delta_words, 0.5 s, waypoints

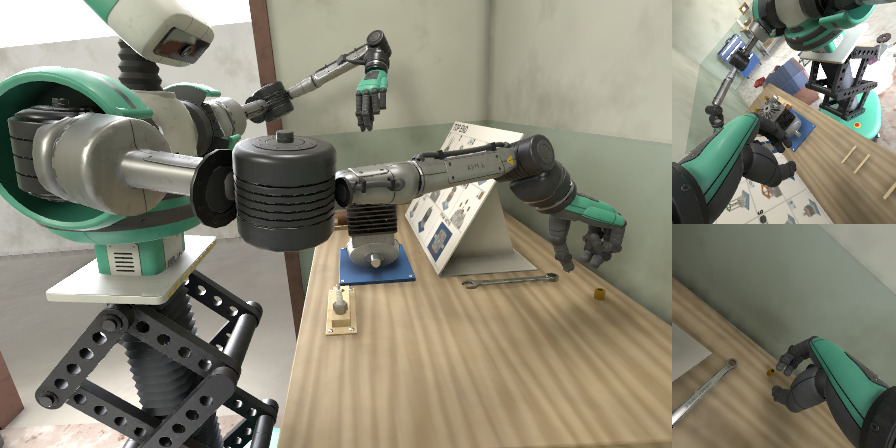R 361 272 558, 13 99 9, 98 -14 14, 23, tips 15 28 124, 24 66 125, 6 66 125, -10 40 66, -21 39 60. L 77 65 1024, 0 100 -1, 34 1 94, 20, tips 15 -30 124, 24 -65 126, 7 -64 125, -10 -40 66, -21 -39 59. Base. Camera 347, -3 30 95, 100 9 0

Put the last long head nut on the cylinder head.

R right 38 down 22 away 10 tipnear 4 cw 1 tipright 2 open 2t500499500i500501500m500501500r500500500l500500500 L right 0 tipaway 0t500500501i501500500m500500500r500500500l500500499 B500500500
